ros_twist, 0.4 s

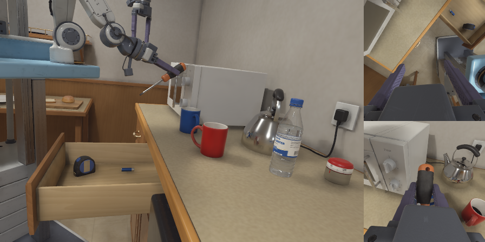R 682 325 409, 49 78 -39, 85 -53 -1, 33. L 417 445 527, 0 0 -100, 0 -100 0, 80. Camera 1139 -423 447, -46 86 -25, 86 49 11

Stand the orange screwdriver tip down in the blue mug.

right_twist: {linear: {x: 0.113, y: 0.195, z: 0.044}, angular: {x: 0.43, y: -0.26, z: 0.03}}
right_gripper: {position: 0.000}
left_twist: {linear: {x: 0.000, y: 0.000, z: 0.000}, angular: {x: 0.00, y: 0.00, z: 0.00}}
left_gripper: {position: 0.080}
